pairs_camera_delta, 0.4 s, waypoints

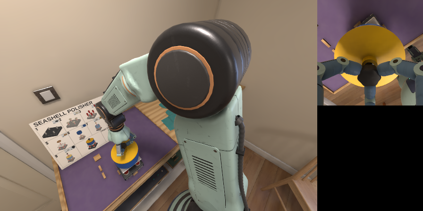R -169 202 575, 0 78 63, 89 28 -35, 26, tips 0 -22 131, 17 10 131, -18 10 132. Base. Camera 1571, 0 -77 -64

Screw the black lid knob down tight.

position x=+0 y=+0 z=+0 rotation rx=+0.0 ry=-1.9 rz=-1.6 grip=-2 thumb thumb_x=+0 thumb_y=+0 thumb_z=+0 index index_x=+0 index_y=+0 index_z=+0 middle middle_x=+0 middle_y=+0 middle_z=+0 | base forward=+0 left=+0 turn_left=+0.0
